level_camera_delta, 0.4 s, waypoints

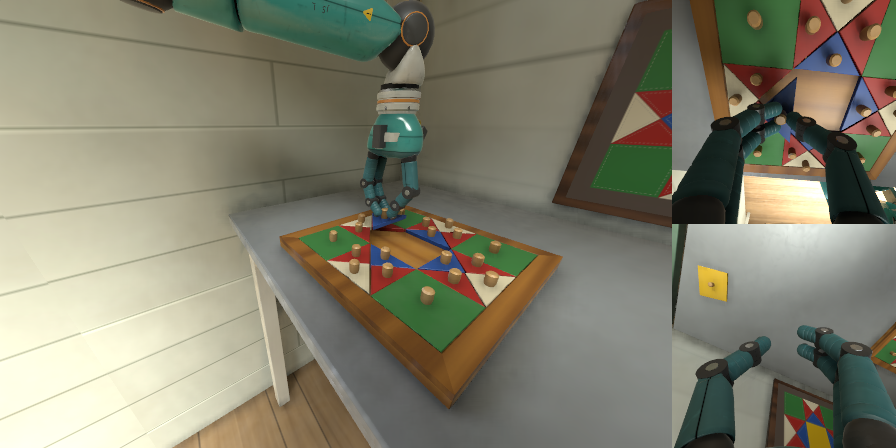R 550 -95 -59, 0 100 -1, -92 1 40, 29, tips 0 -23 146, 12 23 147, -12 22 147. L 89 135 366, 0 100 0, 62 0 -78, 4, tips 0 10 146, 12 -10 147, -12 -11 147. Base. Camera 208, 0 41 91, 100 0 0

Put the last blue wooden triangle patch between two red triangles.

R500500500501499499501t500500500i500500500m500500500 L500502504501502500496t500497498i500502499m500503499 B500500500
